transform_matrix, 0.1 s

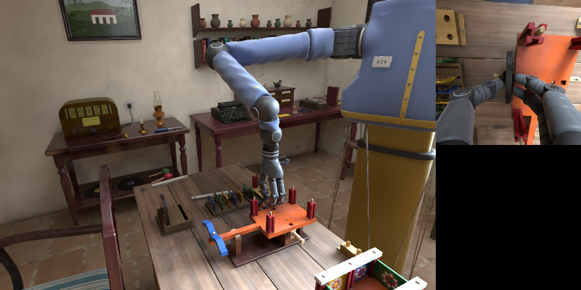R 614 -252 129, 1 2 -100, 39 92 2, 21, tips 0 -22 177, 15 21 178, -15 21 178. Base. Camera 1353 223 676, -66 -67 -34, -70 71 -4
matrix: -0.921 0.388 0.014 0.614 0.389 0.921 0.021 -0.252 -0.005 0.024 -1.000 0.129; gripper: 0.021; thumb: 0.000 -0.022 0.177; index: 0.015 0.021 0.178; middle: -0.015 0.021 0.178
base: 0.000 0.000 0.000

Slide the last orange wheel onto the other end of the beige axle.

matrix: -0.921 0.388 0.014 0.614 0.389 0.921 0.021 -0.252 -0.005 0.024 -1.000 0.134; thumb: 0.000 -0.022 0.176; index: 0.015 0.020 0.178
